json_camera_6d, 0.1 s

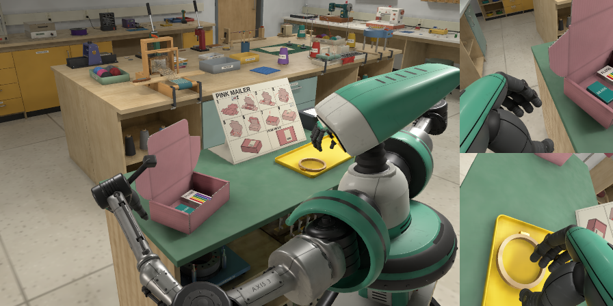R 380 -25 1578, 0 89 46, -94 15 -29, 38, tips 15 20 124, 21 74 125, 4 74 125, -13 74 122, -27 76 109. L -234 144 1018, 32 62 72, 65 41 -64, 46, tips 14 -17 125, 21 -77 125, 3 -78 126, -13 -78 121, -28 -80 109. Base. Camera 734, 0 -90 -43
{"right": {"position": [0.380, -0.025, 1.578], "rotation": [0.329, 0.431, -0.840, -0.944, 0.148, -0.294], "gripper": 0.038, "thumb": [0.015, 0.020, 0.124], "index": [0.021, 0.074, 0.125], "middle": [0.004, 0.074, 0.125], "ring": [-0.013, 0.074, 0.122], "little": [-0.027, 0.076, 0.109]}, "left": {"position": [-0.234, 0.144, 1.018], "rotation": [0.686, -0.675, 0.271, 0.652, 0.407, -0.640], "gripper": 0.046, "thumb": [0.014, -0.017, 0.125], "index": [0.021, -0.077, 0.125], "middle": [0.003, -0.078, 0.126], "ring": [-0.013, -0.078, 0.121], "little": [-0.028, -0.080, 0.109]}, "base": [0.000, 0.000, 0.000]}

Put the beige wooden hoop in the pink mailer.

{"right": {"position": [0.378, 0.007, 1.591], "rotation": [0.330, 0.430, -0.841, -0.944, 0.148, -0.294], "gripper": 0.040, "thumb": [0.015, 0.019, 0.124], "index": [0.021, 0.075, 0.125], "middle": [0.004, 0.075, 0.125], "ring": [-0.013, 0.076, 0.122], "little": [-0.027, 0.077, 0.109]}, "left": {"position": [-0.234, 0.144, 1.019], "rotation": [0.686, -0.675, 0.272, 0.652, 0.406, -0.640], "gripper": 0.046, "thumb": [0.015, -0.016, 0.125], "index": [0.021, -0.078, 0.125], "middle": [0.004, -0.078, 0.126], "ring": [-0.013, -0.078, 0.121], "little": [-0.028, -0.080, 0.109]}, "base": [0.000, 0.000, 0.000]}
